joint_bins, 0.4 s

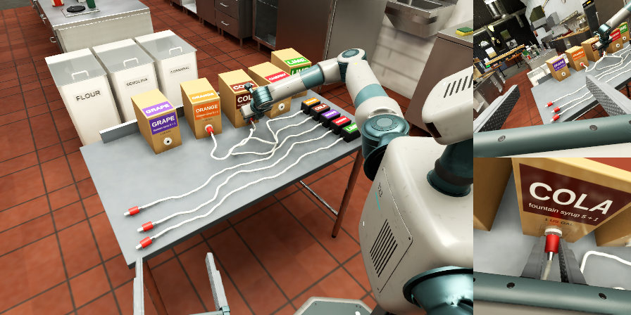R joints 74 94 -93 108 -135 72 87, 439 -771 58, 21 -58 -79, -88 -47 11, 24. L joints 29 22 3 128 -91 75 -36, 547 105 312, 34 -94 -7, -91 -31 -28, 128. Torso joints 710. Base. Camera 391 415 881, 7 -74 -67, -100 -8 -2

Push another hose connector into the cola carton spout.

127 122 130 125 127 140 122 29 128 128 128 128 128 128 128 255 128 128 128 128
